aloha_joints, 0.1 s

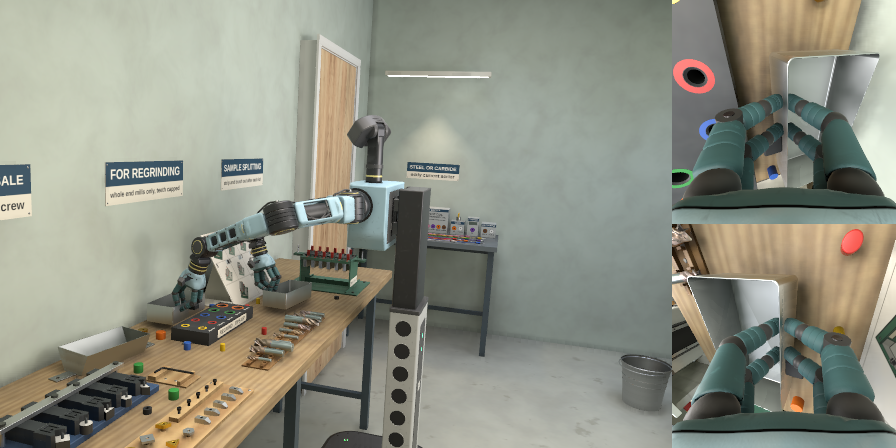R joints 75 -12 -96 50 -80 86 -113, 404 110 69, -36 3 -93, 93 -9 -36, 0, tips 19 -7 130, 19 6 130, -19 6 130, -19 -7 131. L joints 86 63 -111 78 -94 46 19, 575 432 66, 35 0 -94, 94 1 35, 0, tips 19 6 130, 19 -7 130, -19 -6 130, -19 7 130. Torso joints 779. Base. Camera -425 2014 623, 29 -95 -14, -95 -30 5
[1.504, 1.104, -1.933, 1.357, -1.635, 0.801, 0.324, 0.00, 0.019, 0.006, 0.130, 0.019, -0.007, 0.130, -0.019, -0.006, 0.130, -0.019, 0.007, 0.130, 1.302, -0.202, -1.681, 0.881, -1.402, 1.498, -1.981, 0.00, 0.019, -0.007, 0.130, 0.019, 0.006, 0.130, -0.019, 0.006, 0.130, -0.019, -0.007, 0.131, 0.779, 0.000, 0.000, 0.000]

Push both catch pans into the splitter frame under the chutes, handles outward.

[1.610, 1.171, -1.889, 1.445, -1.637, 0.937, 0.324, 0.00, 0.019, -0.018, 0.115, 0.019, 0.025, 0.108, -0.019, 0.025, 0.106, -0.019, -0.026, 0.105, 1.403, -0.141, -1.615, 1.016, -1.353, 1.570, -1.873, 0.00, 0.019, 0.018, 0.115, 0.019, -0.027, 0.106, -0.019, -0.029, 0.105, -0.019, 0.027, 0.104, 0.779, 0.000, 0.000, 0.000]
